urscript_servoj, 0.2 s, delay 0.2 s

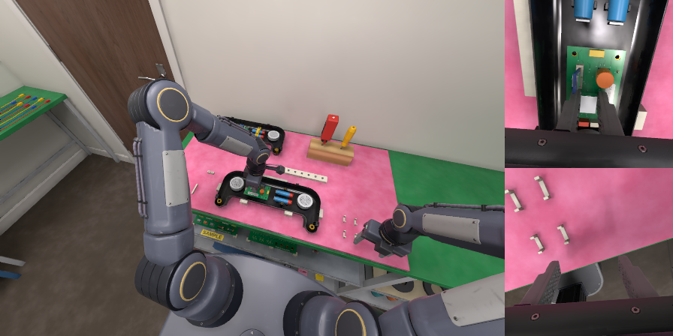R joints 6 18 -13 130 -31 30 25, 318 -296 64, 0 0 -100, -26 -97 0, 70. L joints -1 44 12 106 -43 44 -44, 444 126 43, 0 1 -100, -100 1 0, 19. Torso joints 530. Base. Camera 42 20 716, 58 17 -79, 29 -96 0
servoj([0.0974, 0.3214, -0.2265, 2.2687, -0.5494, 0.5191, 0.4289]) # right
rq_move(94) # right
servoj([-0.0249, 0.7624, 0.2125, 1.8543, -0.7588, 0.7617, -0.7764]) # left
rq_move(210) # left
set_torso([0.530])
set_base([0.000, 0.000, 0.0000])

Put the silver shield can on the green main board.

servoj([0.0965, 0.3199, -0.2244, 2.2650, -0.5463, 0.5258, 0.4276]) # right
servoj([-0.0221, 0.7929, 0.1949, 1.8532, -0.7784, 0.7295, -0.7665]) # left
rq_move(234) # left
set_torso([0.529])
set_base([0.000, 0.000, -0.0001])
